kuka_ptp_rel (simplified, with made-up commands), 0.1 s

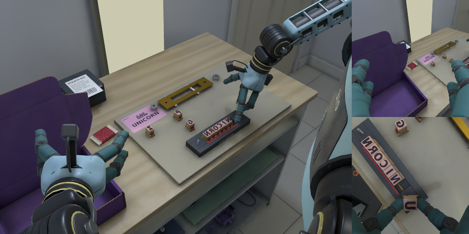R joints 57 101 -91 136 -116 42 -77, 337 -321 92, 30 18 -94, 50 -86 0, 112, tips 19 -89 118, 19 89 118, -19 16 131, -19 -16 131. L joints -1 49 8 131 -91 55 -124, 466 165 319, 54 -77 -34, -83 -54 -12, 112, tips 19 66 131, 19 -66 131, -19 -66 131, -19 66 131. Torso joints 706. Base. Camera 172 415 720, 32 -65 -68, -89 -45 1

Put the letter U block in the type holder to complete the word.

R: PTP_REL {A1 -0.32, A2 -1.48, A3 1.05, A4 -1.61, A5 4.53, A6 1.27, A7 -10.20}
